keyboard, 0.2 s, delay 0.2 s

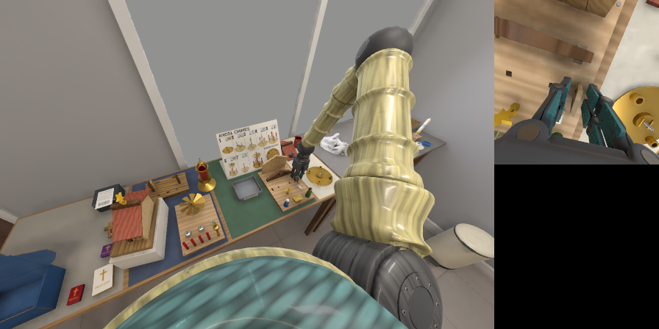R 308 788 667, 0 100 -1, 91 0 42, 30. Base. Camera 824, 0 72 70, 100 0 0

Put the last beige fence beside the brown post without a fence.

> x30
